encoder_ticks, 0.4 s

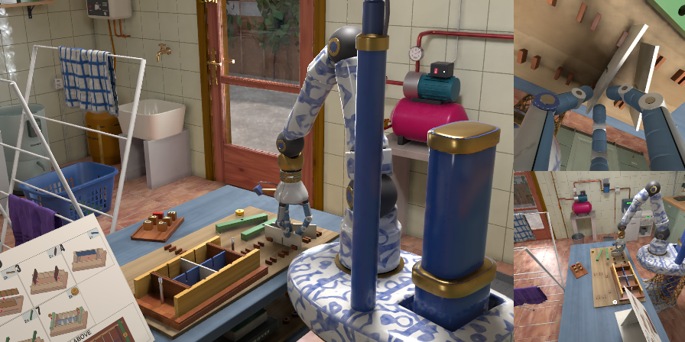R joints 26 18 22 135 -13 30 86, 370 -32 62, -2 0 -100, 18 -98 0, 20, tips 0 -18 147, 16 9 146, -15 9 147. Torso joints 508. Base. Camera -812 1000 785, 75 -58 -33, -62 -78 -2
2349,2247,2303,3587,1898,2389,3026,20,0,-18,147,16,9,146,-15,9,147,508,0,0,2048

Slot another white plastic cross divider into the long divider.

2343,2255,2298,3588,1890,2381,3033,5,0,-9,147,10,6,146,-9,5,147,508,0,0,2048
